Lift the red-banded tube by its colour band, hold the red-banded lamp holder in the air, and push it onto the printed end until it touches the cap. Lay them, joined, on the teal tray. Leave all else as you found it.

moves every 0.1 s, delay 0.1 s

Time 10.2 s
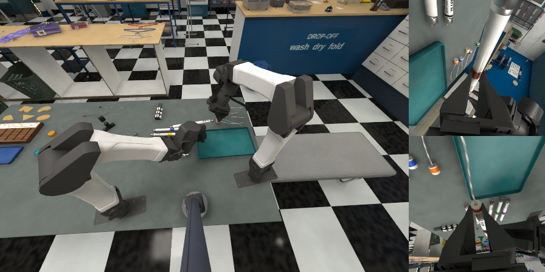C555 R517628363454589495514501401017 L487629359532537587488411543015

R493497496499497505500 L505495501501503501500
hold
R493497496
R495497497
hold
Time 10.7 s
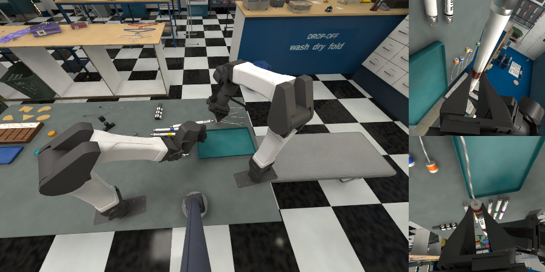C555 R516628363452588494515501401017 L487629359533537587489410543015

hold
R497498498500499502500 L503494501501501501500
R496498497499499503500 L502494502
hold
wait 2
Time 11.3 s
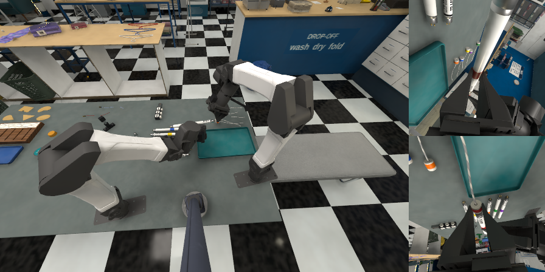C555 R515627363451587493515501401017 L487628359533537587490410543015

R498498498499501501500 L502494502502501501500
hold
R495497498499501503500 L508491501502503499500
R490495498499500505500 L514489500502505497500
R482492498500498509500 L524485498503508493500
R474489498500496513500 L534480496503512490500
R468487498500494516500 L542476494504515487500
R464485497500493519500 L548472493504517485500
R463484497 L549472492
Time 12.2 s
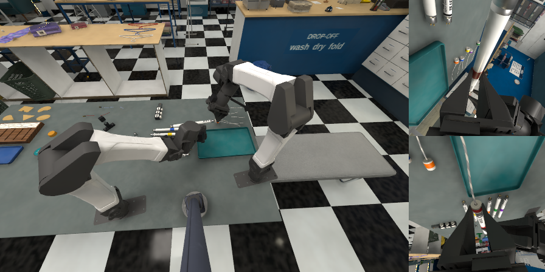C555 R514627363450586493515500401017 L488628359535537586489410543015

L549472492504517485500
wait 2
R452478495500491525500 L563463487505523481500
R441472493500488531500 L578455481506530477500
R430466490500485536500 L591446475508536473500
R421459488500482541500 L603437469509541469500
R413453485500480546500 L613427462510547465500
R407447483500477550500 L622419457511551463500
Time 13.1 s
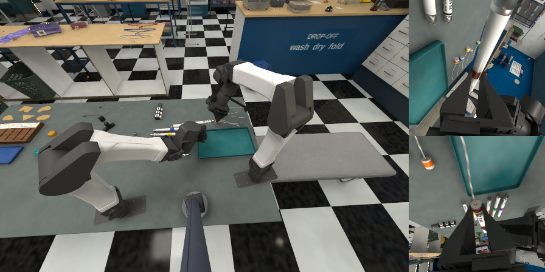C555 R513627362448585492516500401017 L489628359536536586489410542015

R407446483501477550500 L623418456511552462500
R409447484501478549500 L620420457511551463500
R418454487501481544500 L609429464510545467500
R429461490501484538500 L596440471508539471500
R439469493501487532500 L581450478507532475500
R450476495501489526500 L567460484505526480500
R461482497501492520500 L552468489504520484500
R473488499501495514500 L538477493503514488500
R485492500501497508500 L523485497502508493500
R497497501501499502500 L507492500501502497500
R509501501501501496500 L491498502501496502500
R518504502501503491500 L480502503500492506500
R512503501501502494500 L486500503500494504500
R505500501501501497500 L497496502501498501500
R501500500501500498500 L501495500501499500500
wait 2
R503500501501500498527 L499495501501499500500
hold
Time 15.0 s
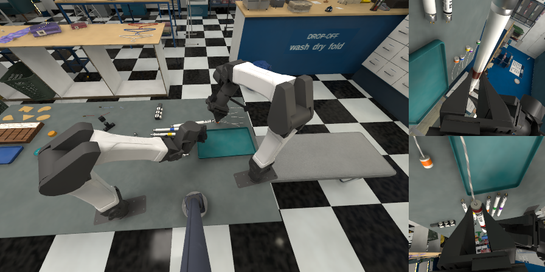C555 R514627362450586492515500401041 L487628359534537586489410543015

hold
hold
R504494501500502499500
R509485502500505500500
R519475507500510501500 L504498500498500500500
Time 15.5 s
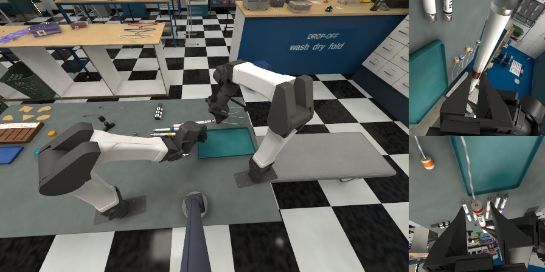C555 R515627362450586492514500401044 L487628359534537586489410543015

R530466514500515501500 L513502498493501500500
R542464521501519501500 L522505495487502499500
R549469524500520501500 L532505493482502498500
R552481525499520501500 L538510488476503497500
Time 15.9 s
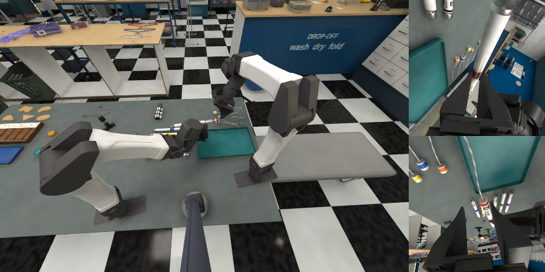C555 R526619369449586502498501400044 L491627360535541584488413548015

R552493527498520500500 L539517484472503499500
R549505531498519501500 L537523481468503500500
R546514534498518501500 L535527478466503501500
R541518534498516501500 L532530477465503501500
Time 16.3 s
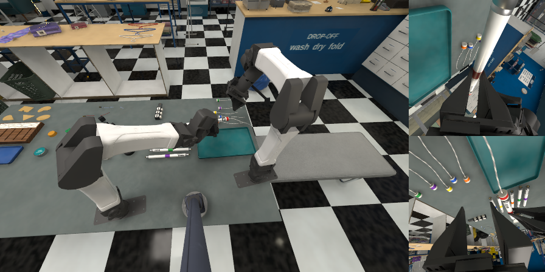C555 R544619378452587512474499403044 L505626358540558571486427567015

R533516533500514501500 L529531477464502501500
R523510528502510501500 L528531476464502501500
R513504521 L528531476464502501500
L528532475464502501500
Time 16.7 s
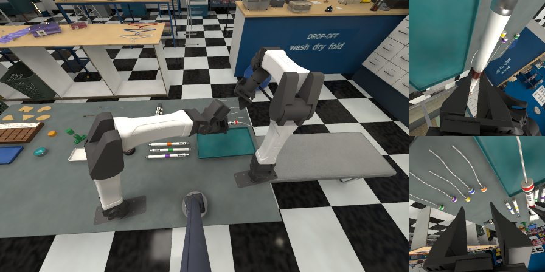C555 R551623384453587516465498406044 L515630356543573554487446583015

L526535474464502501500
L521537475465502501500
L514539477468501502500
L508541479474501503500
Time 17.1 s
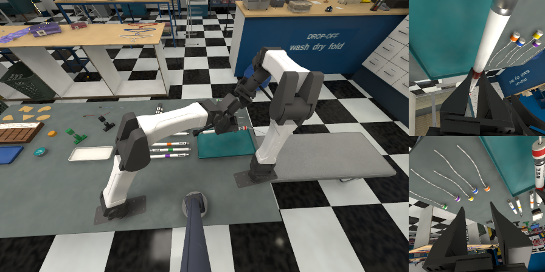C555 R552623385453587517465499406044 L525637352546583532490470595015

L505541481
L502536483488500503500
L502526488
hold
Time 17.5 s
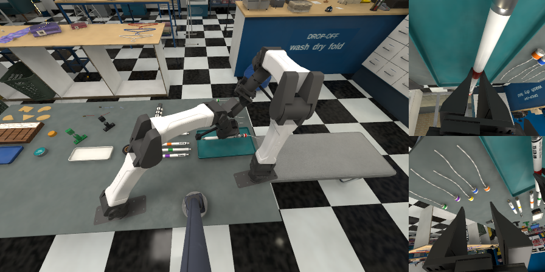C555 R552623385453587517465499406044 L526645348543588520491482598015

hold
hold
hold
hold
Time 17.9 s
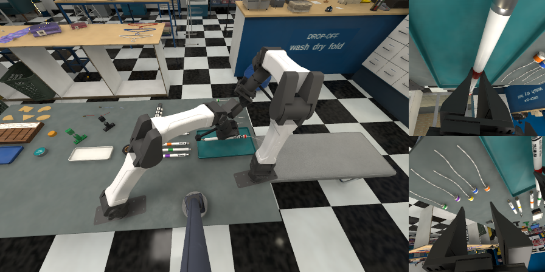C555 R552623385453587517465499406044 L526645348543588520491483598015

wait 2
L503516497498501501500
L504520497498502501500
L505526496498503501500
L505532496
L504535496
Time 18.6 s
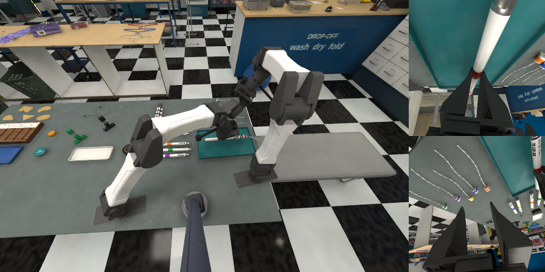C555 R552623385453587517465499406044 L526647347543588519491483598015

L504535496498503501500
L505530497
L506524498
hold
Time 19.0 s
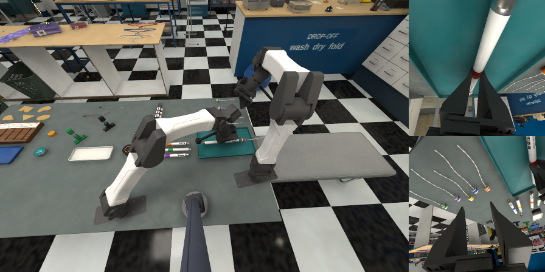C555 R552623385453587517465499406044 L527653347543588518492484598015

hold
L502518497
hold
hold
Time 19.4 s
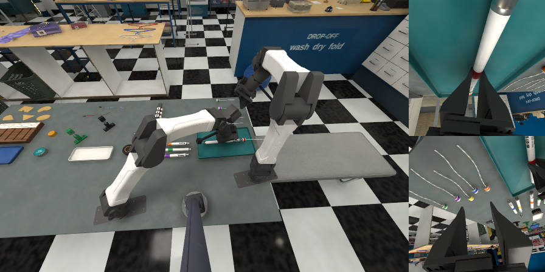C555 R552623385453587517465499406044 L527653348544588519492483598015

hold
hold
L501517496498502502510
L501517496498502502508
hold
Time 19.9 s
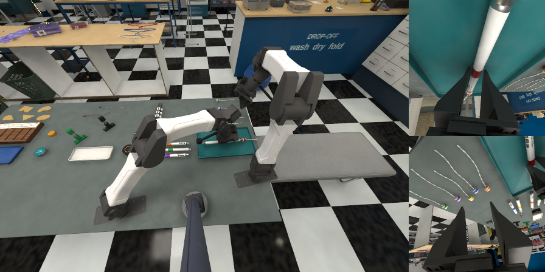C555 R552623385453587517465499406044 L527653348544588519492483598023

hold
L502506496499501501500
L503487496500500499500
L503469496501500498515
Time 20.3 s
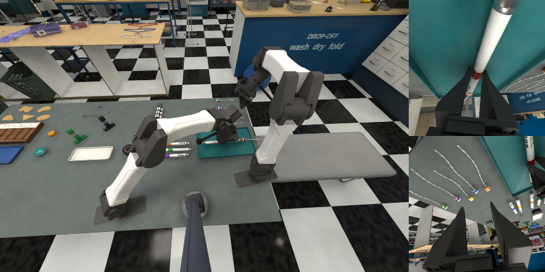C555 R552623385453587517465499406044 L527653348544588519492483598023

L501454494501499498500
L499440494502500498500
L494432494
L487432495501501498500
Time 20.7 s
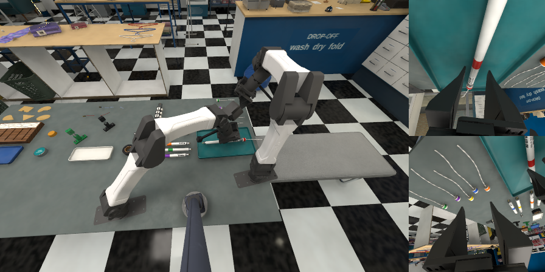C555 R552623385453587517465499406044 L528645348545587519492483598038

L483437494
L482450494
L485466494
L488479495
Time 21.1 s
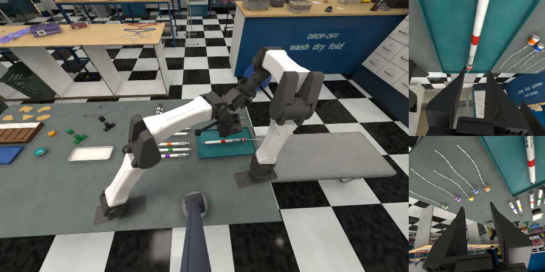C555 R552623385453587517465499406044 L525631347546586520491482598038

hold
hold
hold
hold
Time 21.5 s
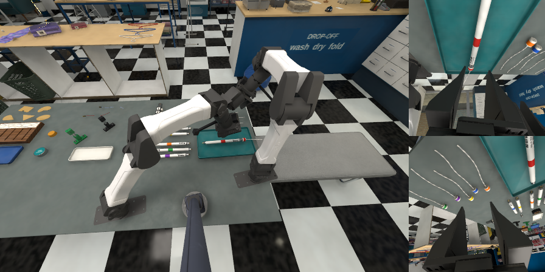C555 R552623385453587517465499406044 L523631346544588519492483598038

hold
hold
hold
hold
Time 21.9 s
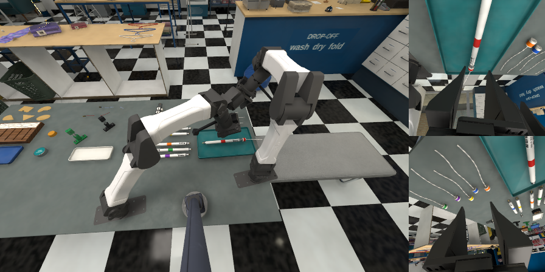C555 R552623385453587517465499406044 L523631346544588519492483598038

hold
hold
hold
hold
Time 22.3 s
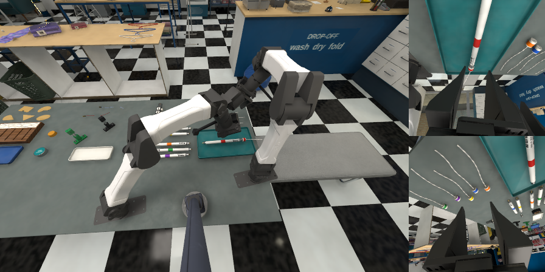C555 R552623385453587517465499406044 L523631346544588519492483598038

done
